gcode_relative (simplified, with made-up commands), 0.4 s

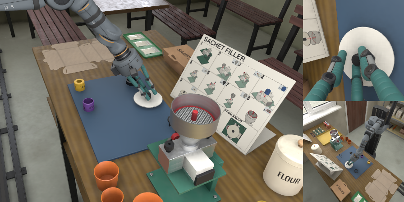R 722 84 44, 46 -29 -84, -82 -51 -27, 27. Base. Camera 204 -689 710, 45 66 -60, 85 -52 7

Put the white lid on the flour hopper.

G91 G1 X-1.0 Y-4.9 Z40.8 A0.0 B0.0 C0.0 S0.0
